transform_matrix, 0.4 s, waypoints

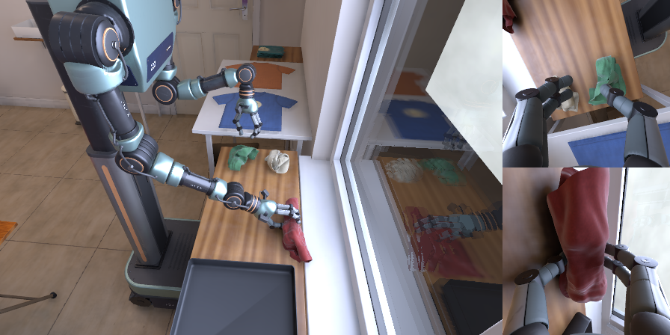R 544 -169 44, 85 3 -53, 53 -2 85, 44, tips 0 -32 146, 12 30 147, -12 30 147. L 359 163 182, 4 -24 -97, -91 40 -13, 40, tips 0 29 145, 12 -28 146, -12 -28 147. Base. Camera 447 -802 846, -5 75 -66, 100 8 1
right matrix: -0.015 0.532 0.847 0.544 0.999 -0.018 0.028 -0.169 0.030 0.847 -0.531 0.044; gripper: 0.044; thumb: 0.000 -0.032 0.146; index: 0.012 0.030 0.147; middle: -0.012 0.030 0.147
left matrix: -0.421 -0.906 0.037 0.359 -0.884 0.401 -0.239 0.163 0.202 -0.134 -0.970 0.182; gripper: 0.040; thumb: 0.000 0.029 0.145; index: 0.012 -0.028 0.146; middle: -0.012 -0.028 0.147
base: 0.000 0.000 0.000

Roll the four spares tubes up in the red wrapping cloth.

right matrix: -0.011 0.639 0.769 0.540 1.000 -0.016 0.027 -0.169 0.030 0.769 -0.638 0.041; gripper: 0.029; thumb: 0.000 -0.021 0.144; index: 0.012 0.021 0.146; middle: -0.012 0.021 0.146
left matrix: -0.421 -0.906 0.037 0.359 -0.884 0.401 -0.241 0.163 0.203 -0.134 -0.970 0.182; thumb: 0.000 0.030 0.145
